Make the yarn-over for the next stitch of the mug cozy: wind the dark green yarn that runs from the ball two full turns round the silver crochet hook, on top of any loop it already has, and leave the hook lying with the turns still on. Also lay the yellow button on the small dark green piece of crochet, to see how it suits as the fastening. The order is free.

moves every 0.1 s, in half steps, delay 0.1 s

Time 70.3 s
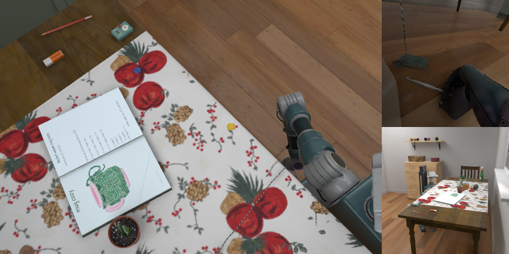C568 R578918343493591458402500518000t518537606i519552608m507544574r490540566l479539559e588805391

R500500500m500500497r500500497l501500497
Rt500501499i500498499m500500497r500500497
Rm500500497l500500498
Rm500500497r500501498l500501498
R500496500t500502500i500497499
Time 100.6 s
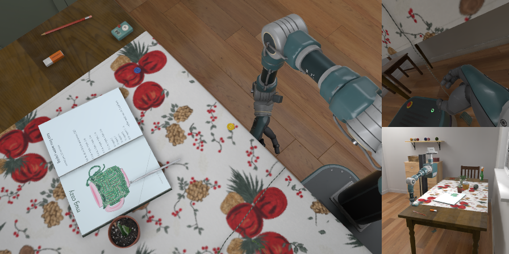C568 R563797343551547428419500442032t515523624i524570625m506570626r490540566l479539559e560696390

R500542497e502546499
R502540499e502544499
R502538499e502542499
R500532500e500536500
R499528498e498530501
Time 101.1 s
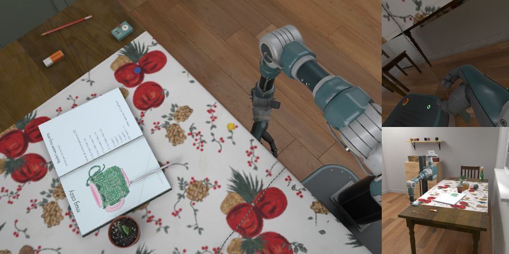C568 R563808343551547428419500442032t515523624i524570625m506570626r490540566l479539559e560707390

R499522498e494524502
R502514499e494518499
R500506500e500510500
hold
R502502499
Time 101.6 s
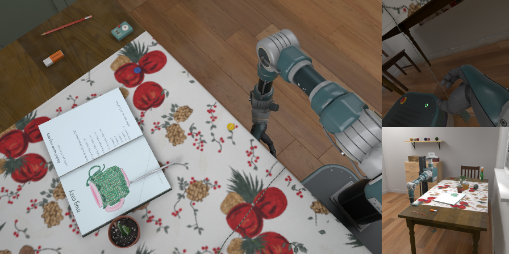C568 R563812343551547428419500442032t515523624i524570625m506570626r490540566l479539559e558712390

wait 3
R499502498
R499508498
R502516499e502520499
R502524499e499528498
R500530500e500534500
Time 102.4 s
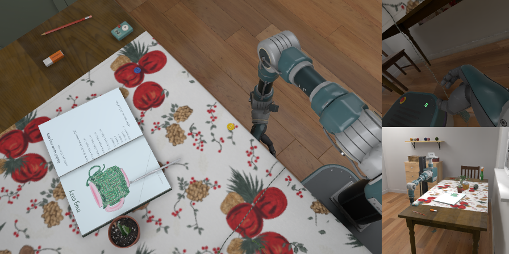C568 R563814343551547428419500442032t515523624i524570625m506570626r490540566l479539559e559714390

R500538500e503540500
R502546499e504550499
R500546497e504550499
R499544498e504548499
R500540500e503544500
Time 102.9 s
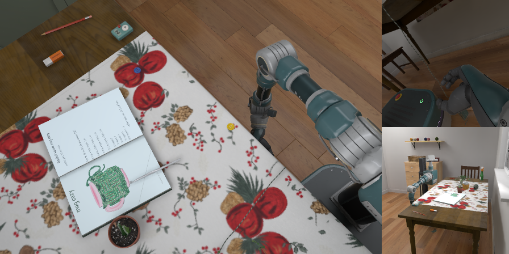C568 R563825343551547428419500442032t515523624i524570625m506570626r490540566l479539559e560725390

R502538499e500542500
R502540499e500542500
R500542500e502544499
R500538500e503542500
R500536500e500540500
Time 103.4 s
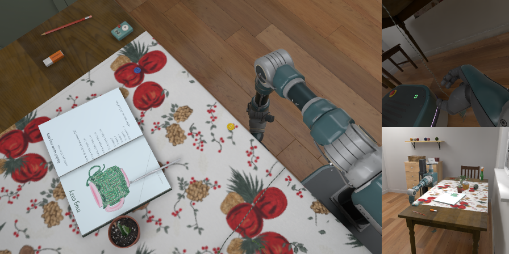C568 R563836343551547428419500442032t515523624i524570625m506570626r490540566l479539559e560736390

R502540499e500544500
R502544499e503548500
R500542500e502546499
R500536500e500538500
R499538498e500542500
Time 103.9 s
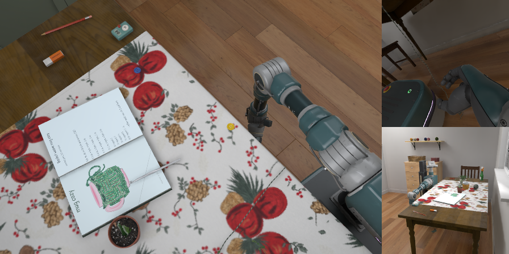C568 R563847343551547428419500442032t515523624i524570625m506570626r490540566l479539559e560748390

R502544499e503548500
R500542500e502546499
R500538500e502542499
R500534500e500538500
R502538499e501542502
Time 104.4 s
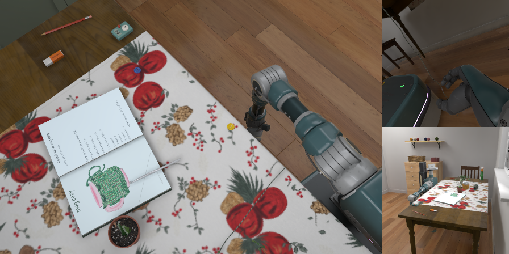C568 R563858343551547428419500442032t515523624i524570625m506570626r490540566l479539559e560758390

R500542500e500544500
R500542500e500546500
R499544498e502546499
R502542499e503546500
R502542499e503546500
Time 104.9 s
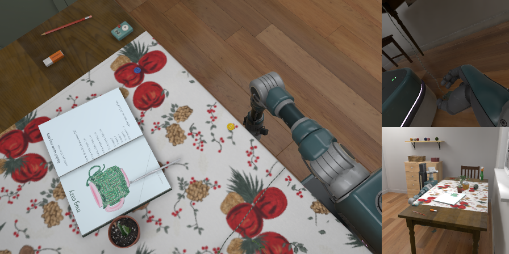C568 R563869343551547428419500442032t515523624i524570625m506570626r490540566l479539559e560770390

R500540500e500544500
R499540498e500544500
R500542500e500546500
R500542500e500546500
R500538500e497542500
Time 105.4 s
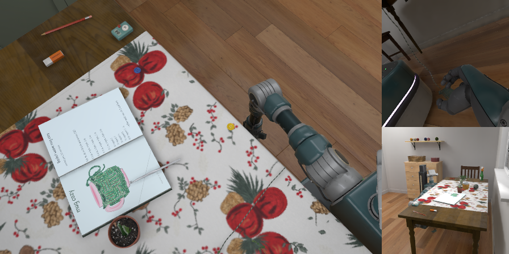C568 R563880343551547428419500442032t515523624i524570625m506570626r490540566l479539559e560781390

R502530499e496534501
R500522500e497526500
R500514500e500518500
R500508500
hold
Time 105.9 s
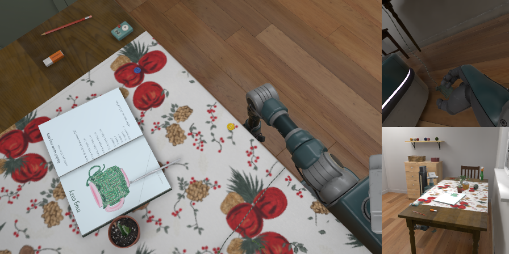C568 R563888343551547428419500442032t515523624i524570625m506570626r490540566l479539559e559788390

hold
hold
R493510480496500498500
R485520462494500495500
R481526454491500494500
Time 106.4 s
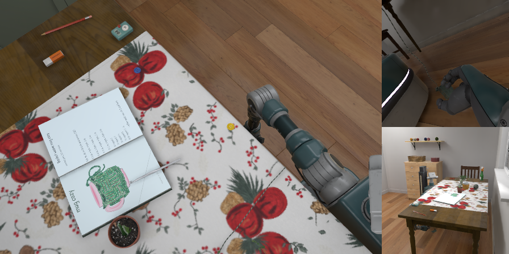C568 R562890340552545427419500442032t515523624i524570625m506570626r490540566l479539559e559790390

R483526456491500494500
R485524456493500493500
R487522458493500493500
R492520461494502495500
R497516465495502496500
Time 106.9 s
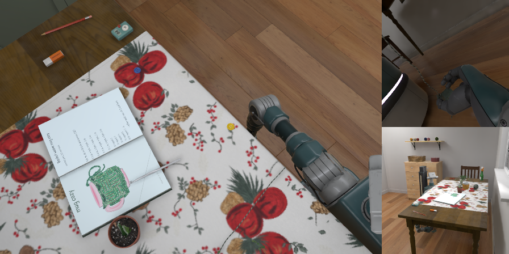C568 R558896328554536424419500442032t515523624i524570625m506570626r490540566l479539559e562802387

R502512469496500498500
R506510471
R511508475499500498500
R514506475
R514506475497500500500
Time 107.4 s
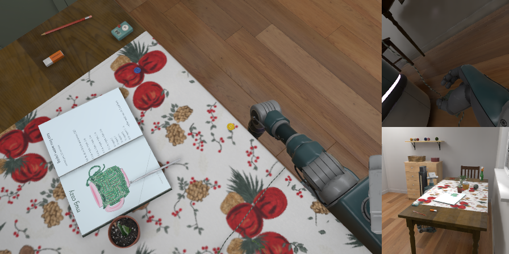C568 R560899321555532423418501442032t515523624i524570625m506570626r490540566l479539559e564808385

R512506479497500500500
R508504487
hold
hold
R500500500
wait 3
R500502503
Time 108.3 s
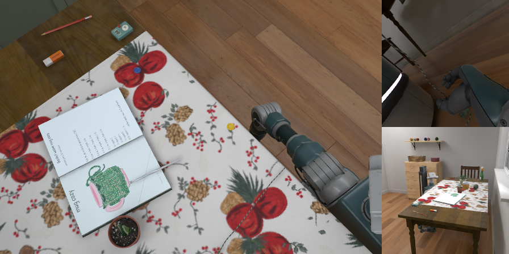C568 R562900317555531422418500442032t515523624i524570625m506570626r490540566l479539559e565810384

hold
hold
hold
R502500496t500505500i500495500m500494500
R504500495
Rt500505500i500494500
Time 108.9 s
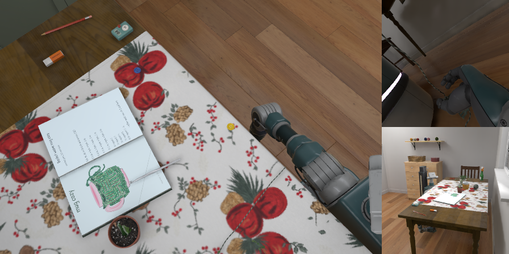C568 R562900317555531422418500442027t515525624i524568626m506568626r490540566l479539559e565811383

Rt500505500i500494500m500494500
Rt500504500i500494500m500494500
Rt500504500i500494500m500494500
Rt500505500i500494500m500494500
Rt500505500i500494500m500494500
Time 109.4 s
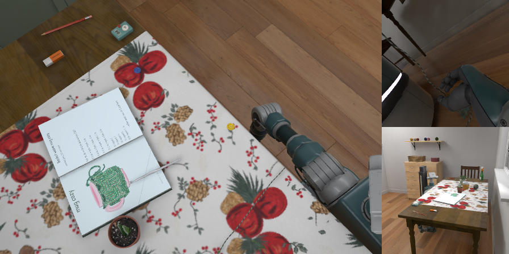C568 R562900317555531422418500442012t515532625i524559626m506559626r490540566l479539559e565811383

Rt500505500i500494500m500494500
Rt500505500i500494500m500494500
Rt500505500
Rt500505500i499495499m500496499
Rt500506500i499495498m500495499
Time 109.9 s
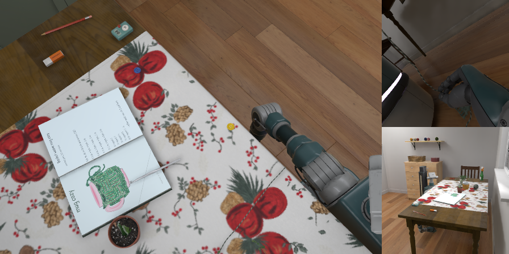C568 R562900317555531422418500442000t515538625i524552626m506551626r490540566l479539559e565811383

Rt499507499
Rt499507499
Rt500506497m499497498
Rt501512496i498495499m499495497r500500498l500500499
Rt502517493i497492497m499492495r500500497l500500497
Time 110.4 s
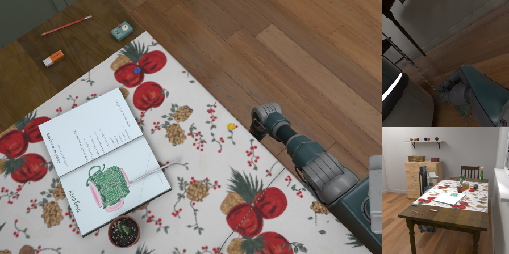C568 R562900317555531422418500442000t515540625i524549625m506549626r490540566l479539559e565811383

R500498500t502517494l501500497
R501486504501500502500r500500497
R498468511504500502500r500500497l501501498
R496456515505500504500l500500498
R497452517505500504500r500500497l500500498
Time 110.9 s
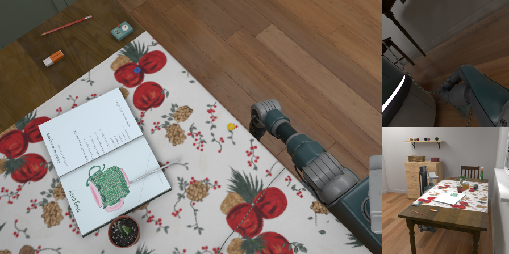C568 R562896318555533423418500442000t516542625i523549625m507547625r490540561l479540555e564807385

R499454518505500504500l500500498
R497456520505500504500r500501497l500501498
R496458522505502504500l500501498
R499460526508504504500r500501498
R500462530509504506500r500501498l500501499
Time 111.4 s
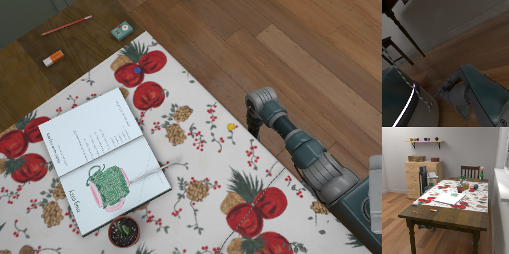C568 R561884323553539424418500443000t516542625i523549625m507547625r490541558l478540552e558791389

R496462532509504506500l500501499
R497464534509504506500r500501499
R497464534510504507500r499502499l500501499
R499464536510506507500
R499464533509506506500
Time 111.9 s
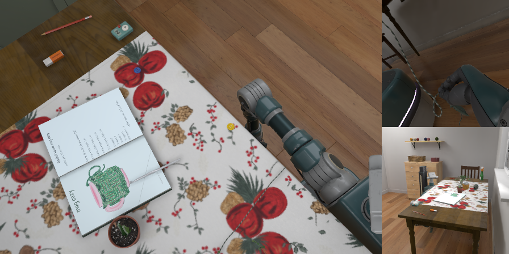C568 R560875332547550427416500446000t516542625i523549625m507547625r490543556l478542551e550776388

R499466533509504506500
R499466533509504506500
R500476524506504505500
R500488510
R498498501500500500500
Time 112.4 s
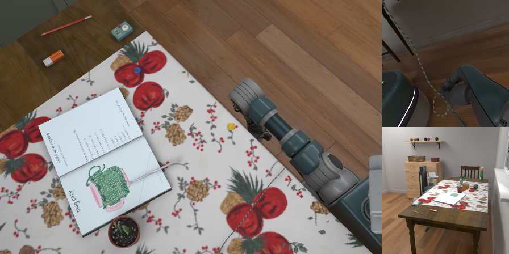C568 R559867340541558429413500450000t516542625i523549625m507547625r489543556l478542551e541765382

hold
hold
hold
hold
hold
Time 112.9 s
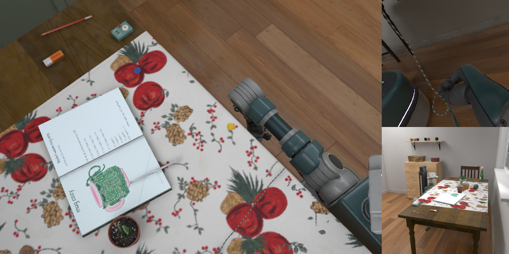C568 R559867340541557429414500450000t516542625i523549625m507547625r489543556l478542551e541765382

hold
hold
hold
hold
hold
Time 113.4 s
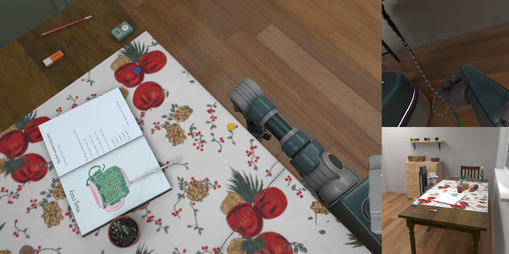C568 R559867340541557429414500450000t516542625i523549625m507547625r489543556l478542551e541765382

hold
hold
hold
hold
hold
